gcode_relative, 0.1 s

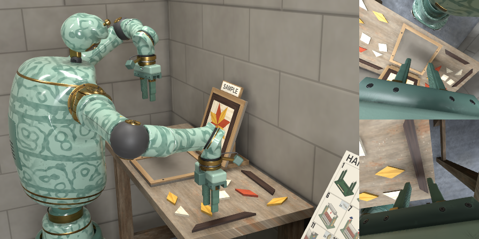R 365 -454 867, 0 0 -100, 4 -100 0, 39. L 339 -9 1100, 0 0 -100, -26 97 0, 39. Base. Camera -174 -1552 1512, 36 88 -30, 92 -39 -3

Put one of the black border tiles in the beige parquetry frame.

T1 G91 G1 X-0.2 Y0.1 Z-6.0
T2 G91 G1 X-1.2 Y14.6 Z-13.2 A-0.1 B-0.1 C4.3 S38.5
